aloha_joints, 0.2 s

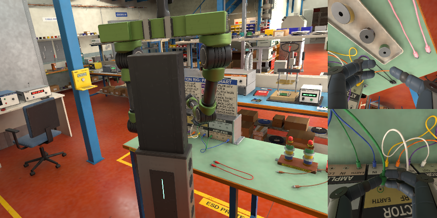R joints -29 18 76 -37 -104 -51, 572 -38 130, 30 5 -95, 16 98 10, 4, tips 0 -9 126, 12 13 130, -12 11 131. L joints -12 -6 102 -42 -107 -55, 442 241 110, 25 12 -96, -42 91 0, 27, tips 0 22 129, 12 -21 131, -12 -22 131. Torso joints 816. Base. Camera -1006 -353 838, 88 33 -33, 32 -94 -9
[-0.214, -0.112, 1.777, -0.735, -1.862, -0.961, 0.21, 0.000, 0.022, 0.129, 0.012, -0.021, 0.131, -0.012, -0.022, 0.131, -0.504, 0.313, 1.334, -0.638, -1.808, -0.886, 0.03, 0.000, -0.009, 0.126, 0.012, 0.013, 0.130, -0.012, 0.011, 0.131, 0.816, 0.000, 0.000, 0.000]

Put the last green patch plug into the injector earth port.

[-0.213, -0.113, 1.778, -0.734, -1.861, -0.961, 0.21, 0.000, 0.022, 0.129, 0.012, -0.021, 0.131, -0.012, -0.022, 0.131, -0.488, 0.331, 1.284, -0.633, -1.768, -0.878, 0.00, 0.000, 0.008, 0.113, 0.012, -0.003, 0.120, -0.012, -0.008, 0.119, 0.816, 0.000, 0.000, 0.000]
